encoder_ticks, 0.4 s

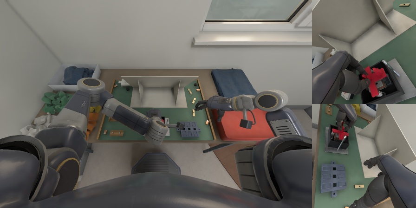R joints 100 61 -86 120 88 -78 -38, 341 -268 987, 0 0 -100, 57 82 0, 96, tips 16 -12 123, 23 106 124, 6 106 125, -10 40 66, -21 39 59. L joints 5 69 -112 116 27 -104 119, 337 -3 908, 6 4 -100, -100 -7 -6, 0, tips 15 -38 124, 16 -56 125, 7 -45 63, -10 -43 56, -22 -42 50. Torso joints 626. Base. Head 0 58. Camera 102 -2 1473, 53 0 -85, 0 -100 0
3180,2738,1067,3415,3055,1163,1614,96,16,-12,123,23,106,124,6,106,125,-10,40,66,-21,39,59,2110,2832,775,3368,2356,870,3398,0,15,-38,124,16,-56,125,7,-45,63,-10,-43,56,-22,-42,50,626,0,0,2048,2047,2709

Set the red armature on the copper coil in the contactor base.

3180,2738,1067,3414,3055,1163,1614,96,15,-12,123,23,106,124,6,106,125,-10,40,65,-21,39,59,2112,2827,766,3363,2348,876,3400,0,20,-58,116,20,-36,117,6,-44,64,-10,-43,56,-21,-41,51,626,0,0,2048,2047,2709
